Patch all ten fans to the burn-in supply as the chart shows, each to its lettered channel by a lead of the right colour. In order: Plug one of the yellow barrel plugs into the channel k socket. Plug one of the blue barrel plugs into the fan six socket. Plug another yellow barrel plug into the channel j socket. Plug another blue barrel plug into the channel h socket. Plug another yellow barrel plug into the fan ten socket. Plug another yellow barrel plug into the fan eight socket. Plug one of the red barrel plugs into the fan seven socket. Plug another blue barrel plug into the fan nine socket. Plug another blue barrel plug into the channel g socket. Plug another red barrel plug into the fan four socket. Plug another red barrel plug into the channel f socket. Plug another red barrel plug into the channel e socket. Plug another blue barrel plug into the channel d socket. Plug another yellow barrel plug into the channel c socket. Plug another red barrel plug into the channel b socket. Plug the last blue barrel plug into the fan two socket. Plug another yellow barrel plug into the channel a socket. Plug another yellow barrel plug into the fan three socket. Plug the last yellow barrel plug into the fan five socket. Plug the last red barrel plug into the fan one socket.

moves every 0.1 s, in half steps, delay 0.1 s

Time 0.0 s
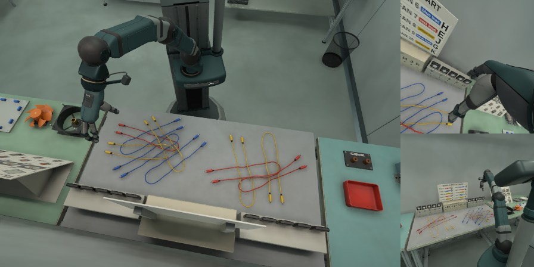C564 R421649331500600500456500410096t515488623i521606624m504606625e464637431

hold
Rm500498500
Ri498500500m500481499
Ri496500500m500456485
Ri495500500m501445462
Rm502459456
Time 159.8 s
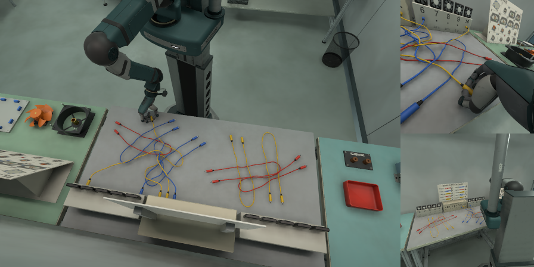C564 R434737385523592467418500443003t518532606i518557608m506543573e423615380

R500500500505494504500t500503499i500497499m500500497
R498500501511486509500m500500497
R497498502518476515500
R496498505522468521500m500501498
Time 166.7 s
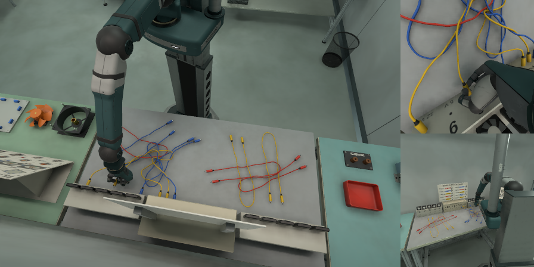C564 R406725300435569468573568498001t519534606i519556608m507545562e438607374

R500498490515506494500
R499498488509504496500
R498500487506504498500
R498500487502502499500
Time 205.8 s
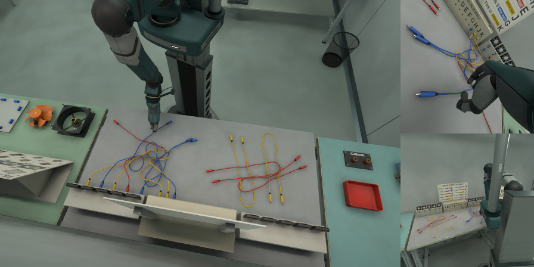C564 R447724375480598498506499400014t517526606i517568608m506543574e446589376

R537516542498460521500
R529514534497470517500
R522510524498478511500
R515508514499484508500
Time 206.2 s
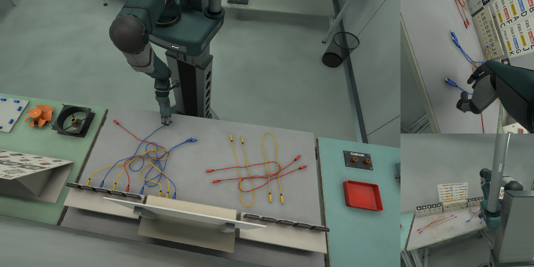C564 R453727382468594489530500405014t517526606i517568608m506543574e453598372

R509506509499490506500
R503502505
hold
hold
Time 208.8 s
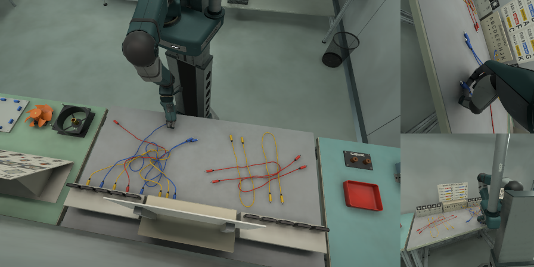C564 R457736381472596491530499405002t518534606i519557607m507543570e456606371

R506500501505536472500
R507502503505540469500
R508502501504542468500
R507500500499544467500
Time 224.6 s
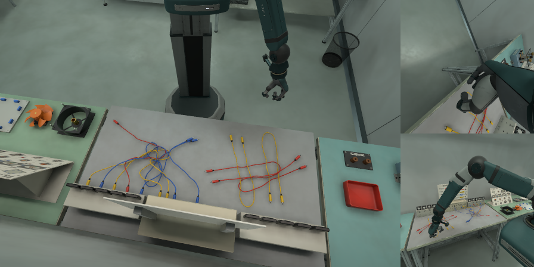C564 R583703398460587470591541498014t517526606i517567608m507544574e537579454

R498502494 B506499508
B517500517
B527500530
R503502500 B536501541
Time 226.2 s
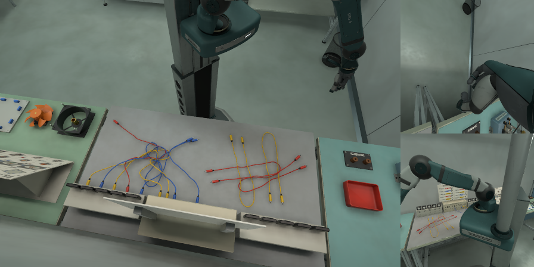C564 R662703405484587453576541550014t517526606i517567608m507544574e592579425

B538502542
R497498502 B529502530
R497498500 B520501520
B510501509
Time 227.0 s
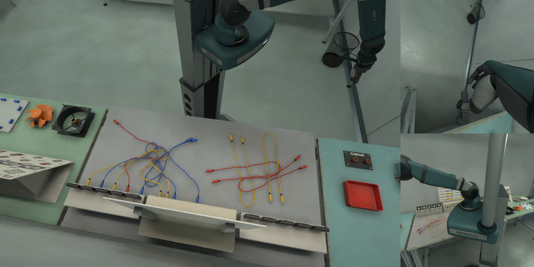C564 R680703412491587451568541561014t517526606i517567608m507544574e608579422

hold
hold
R486498490 B500500500
R469498478
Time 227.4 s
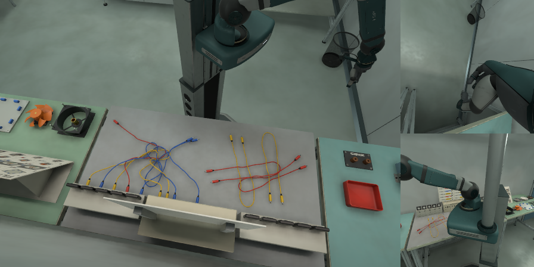C564 R679703412492587451568541561014t517526606i517567608m507544574e608578422

R449496463497500500500t500503499i500497499m500500499
R431494451497500500500t500501500i500499500m499500500
R416494437494502499500t500504499i500496499m500500499
R407494424496504501500t500500501i500500501m500500501
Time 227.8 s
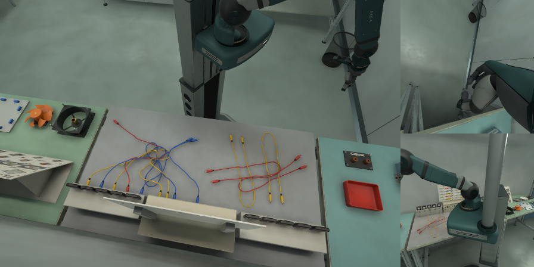C564 R670702405492586449568542560012t517527606i517566607m506544574e605573418

R404496416494506502500t500502499i500497499m500500499
R406496412494506502500t500500501i500501500m500500501
R405498408494508502500i500501500
R409498405494512502500
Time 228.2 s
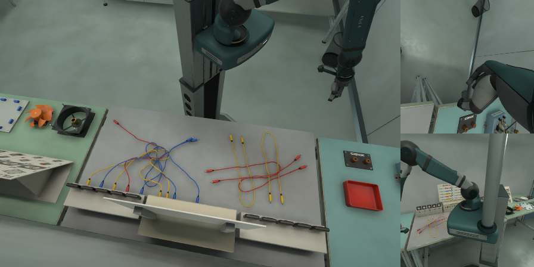C564 R647701386490583446571545555010t517529606i518565607m506543574e596563406

R409498403494514502500t500499500
R410500400494514502500
R408502398494514502500
R410502400494516502500
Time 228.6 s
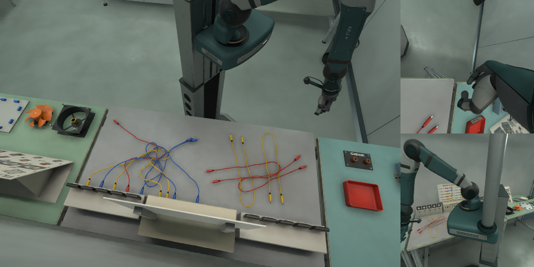C564 R627701366483581444575547545011t517528606i518566608m506543574e588561393

R408502404494516502500
R403502407493516505500
R398504411493516505500
R394506416493516505500
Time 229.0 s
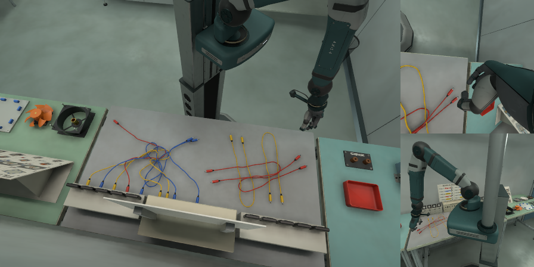C564 R610701349476578443579550535011t517528606i518566608m506543574e581560384

R390508421495518503500
R386508426495518503500
R384510433495518506500
R380512438496518505500
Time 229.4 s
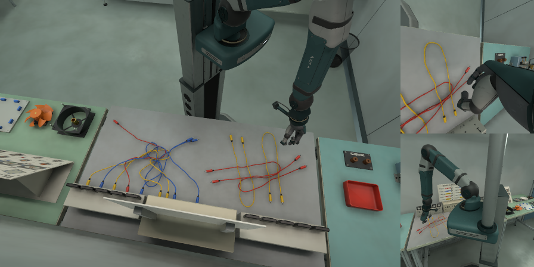C564 R584703331465575444581554521011t517528606i518566608m506543574e566561370

R375512441496518505500
R376512443495518506500
R378514444496518505500
R376514446497518507500
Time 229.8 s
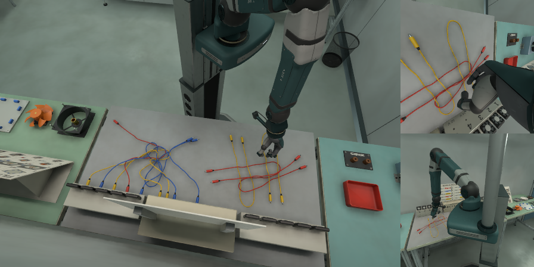C564 R558705320455572447581558509011t517528606i518566608m506543574e551564361

R376514443497518507500
R378516442497516507500
R380516438497514507500
R383518435497512507500
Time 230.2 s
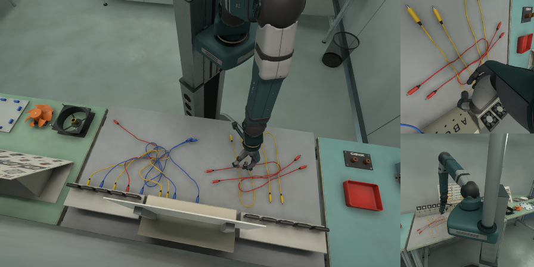C564 R533708308445569452579561498011t517528606i518566608m506543574e535569355

R387518433497510507500
R394520433497508507500
R413522436499506506500
R434526444
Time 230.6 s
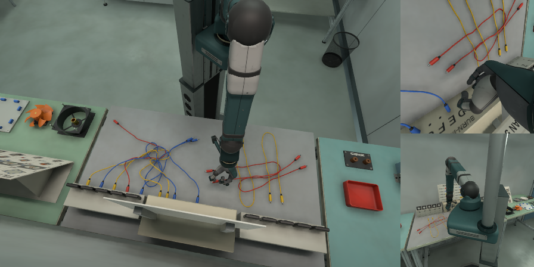C564 R510712294439565455576565492011t517528606i518566608m506543574e523578350

R460528457500502503500
R481530469
R492524479
R498516487
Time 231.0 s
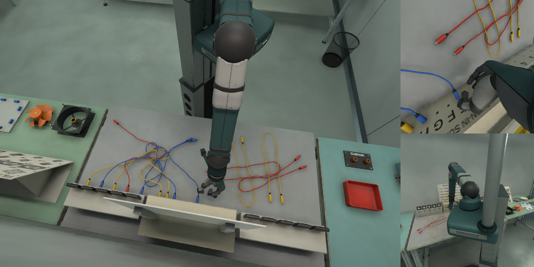C564 R503718286437565457574566491011t517528606i518566608m506543574e520585348

R500506493
hold
hold
hold
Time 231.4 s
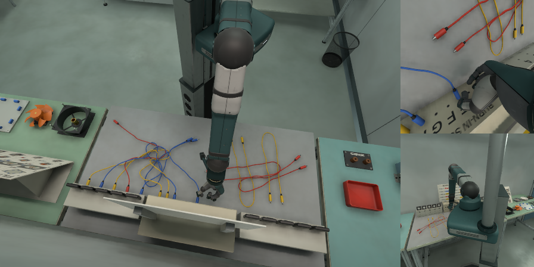C564 R502720284437564456574566491011t517528606i518566608m506543574e520587347

hold
R492506499497502500500
R484512494496502501500
R479514491496502501500
R479514491496504501500
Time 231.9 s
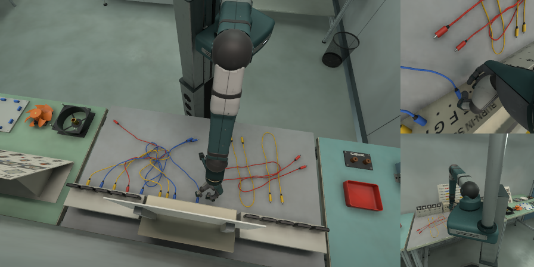C564 R500721283437563456574566489011t517528606i518566608m506543574e518590346

R480514492496504501500
R483512493
R488510494498502501500
R494508495
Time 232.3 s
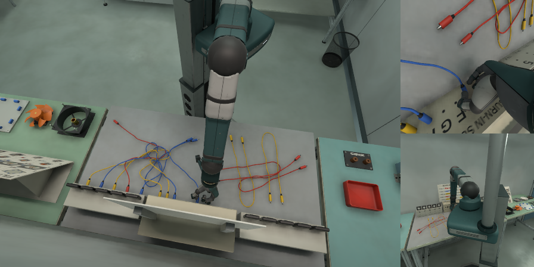C564 R496724282435562456573566486011t517528606i518566608m506543574e516592346

R496504498
hold
hold
Rt500505500i500495500
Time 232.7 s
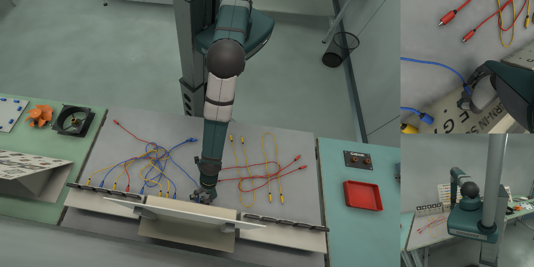C564 R495725281435562456573566485011t517528606i518566608m506543574e516594346

hold
Ri501495500
Ri501495500
Rt501498500i501495500
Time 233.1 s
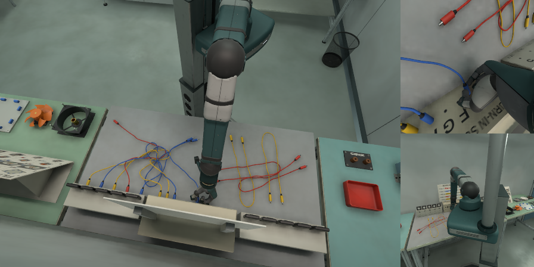C564 R495725281435562456573566485005t517533607i518561608m506543574e516594346

Rt500496500i500495500
Ri500495500
Rt500498500i500495500
Rt500501500i500499500
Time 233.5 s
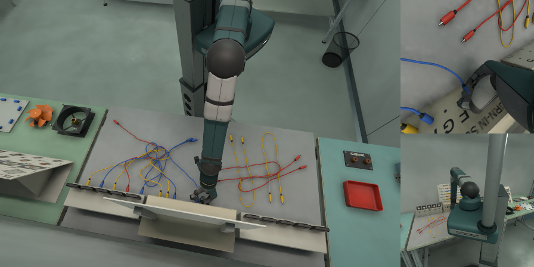C564 R495725281435562456573566485005t517529607i519554608m506543574e516594346

Rt501507498i501496497m500500498
Rt501512495i502491493m500500497
Rt502515493i503487491m500500497
Rt501513493i503486490m500500497
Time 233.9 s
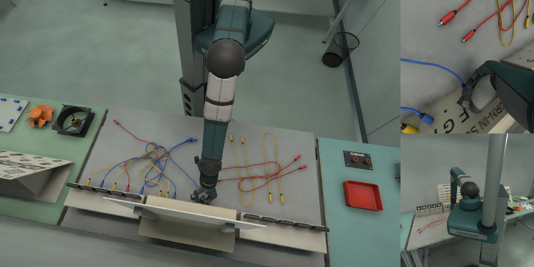C564 R495725281435562456573566485001t518533606i519555609m507544572e516594346

Rt501514492i503484489m500500497
Rm500500497
Ri503483489m500500497
hold
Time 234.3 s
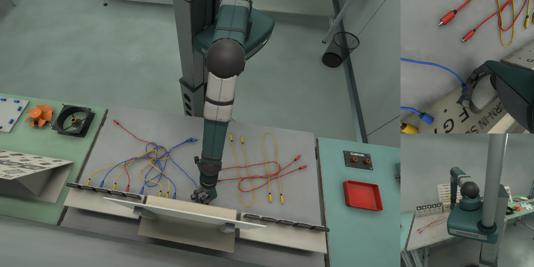C564 R495725281435562456573566485001t518533607i520555609m507544568e516594346

Rm500500497
R500500507
R503500515m500500497
R503502522
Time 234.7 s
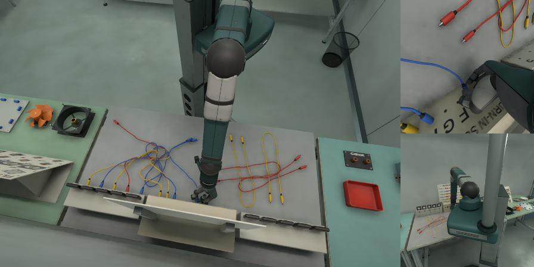C564 R495725282435562456573566485001t518533607i519555610m507544565e516593346

R505500524
R502500520m500501499
R502500516
hold
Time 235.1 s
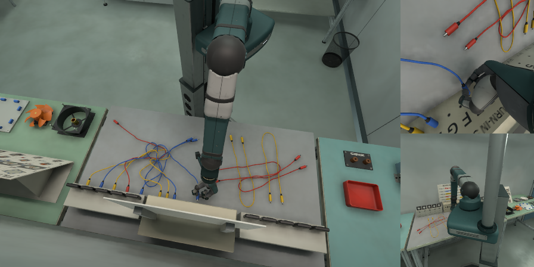C564 R496725287435562456573566485001t518534607i519555610m507544563e516591346

hold
hold
R501488509
R501476519
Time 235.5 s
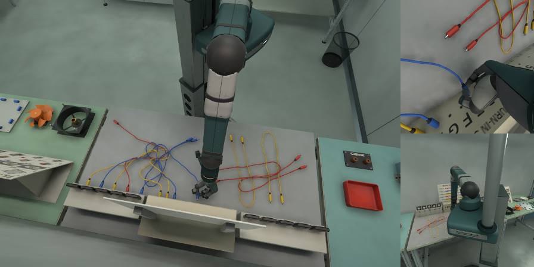C564 R496724288435562456573566485001t518534607i519555610m507545563e516590347

R496462530502502499500
R482454537503504500500
R450470533506506501500
R423494523510508503500
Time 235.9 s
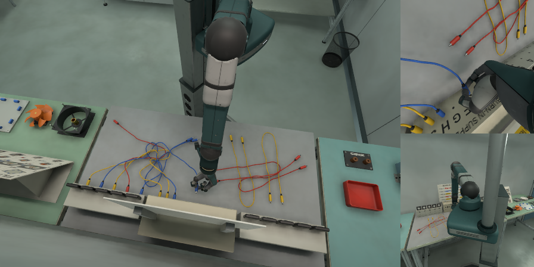C564 R491716295433562459573567484001t518534607i519555610m507545563e513581350

R433520498
R457534477504502502500
R476532470
R489526474
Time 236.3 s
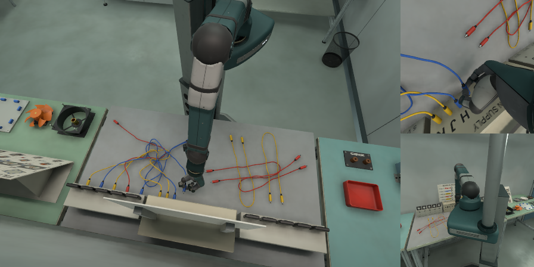C564 R481721292432563463572568485001t518534607i519555610m507545563e508586350

R495518482500500500500
R499512488
hold
hold
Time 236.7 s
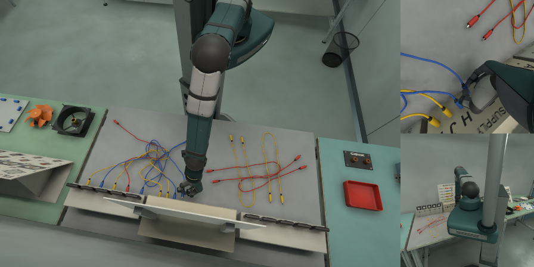C564 R480725289432563463572568485001t518534607i519555610m507545563e507592348

Rt501513493i503483487
hold
hold
R499500491
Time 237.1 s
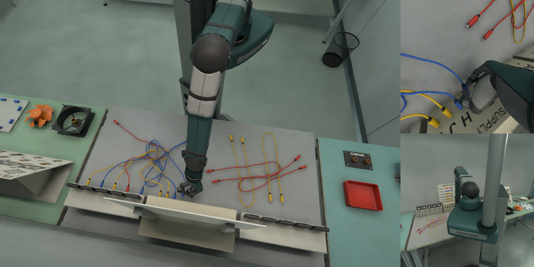C564 R480725289432563463572568485001t518533607i519555610m507545563e507592348

R497500482
R497500482
R498498484498500501500
R498498487
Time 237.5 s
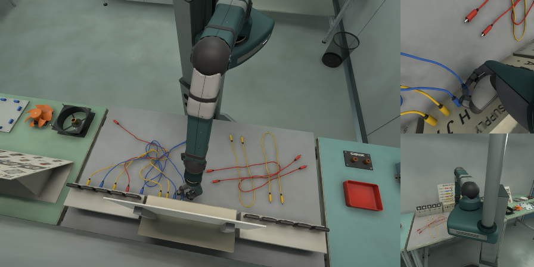C564 R480725285432563462572568485001t518533607i519555610m507545563e507594348

R499498488
R498498487500500500500
R498498487
hold
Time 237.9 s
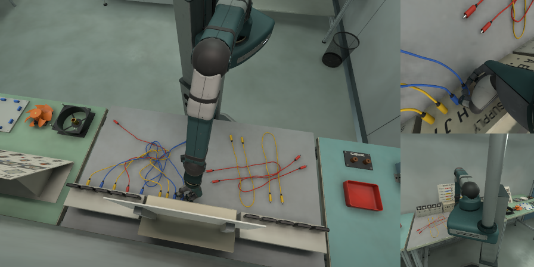C564 R480725284432563462572568485001t518533607i519555609m507545563e507595347

R497498490
hold
hold
hold
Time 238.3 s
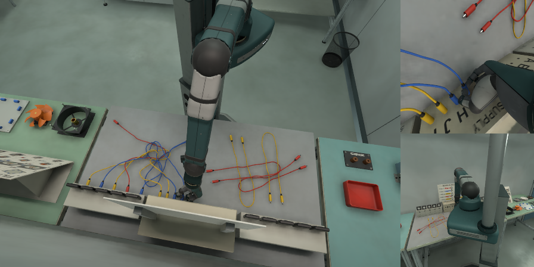C564 R480725283432563462572568485002t519533607i519555609m507545563e507595347

R496496488500500500500
R496496483503498500500
R496496481
R495496479501498502500
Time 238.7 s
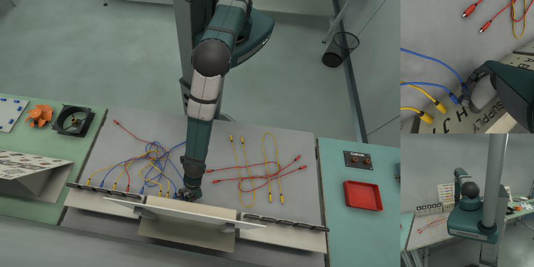C564 R479725283433564463572568487002t520533607i520555609m507545563e507595347

R495494482501498502500
R495494482501498502500
hold
hold
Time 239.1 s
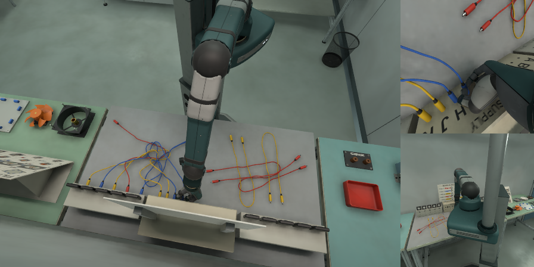C564 R479725282433564463572569490001t521533607i520555609m507545563e507596347

Rt499515491i502485490
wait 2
R496496491
R498496497
R498496501
R499496506
